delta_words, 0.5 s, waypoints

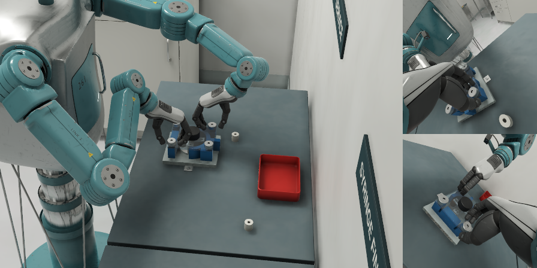R -81 991 1273, 1 100 0, 100 -1 5, 33, tips 15 22 124, 24 71 125, 7 71 125. L 34 991 1347, 0 100 0, 100 0 -2, 33, tips 15 -22 124, 24 -71 125, 6 -71 125. Base. Camera 1062, 0 61 80, 100 0 0

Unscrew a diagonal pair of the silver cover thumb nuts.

R right 1 near 1 ccw 1 close 20t500509500i500492500m500492500 L right 1 ccw 1 close 20t500491500i500509500m500508500 B500500500
